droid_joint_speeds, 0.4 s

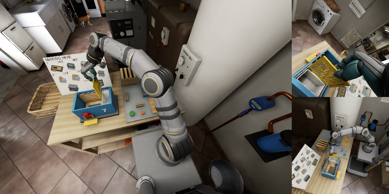R joints -8 37 35 58 10 69 -58, 473 330 294, 0 -1 -100, 0 100 -1, 0, tips 13 32 104, 19 44 105, 3 45 105. Torso joints 533. Base. Camera 10 142 694, 56 -14 -82, -24 -97 0

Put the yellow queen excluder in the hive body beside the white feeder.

[-0.01, 0.01, 0.01, 0.20, 0.01, -0.22, -0.03, 0.99, 0.000, 0.000, 0.000, 0.000, 0.000, 0.000, 0.000, 0.000, 0.000, 0.000, 0.000, 0.000, 0.000]
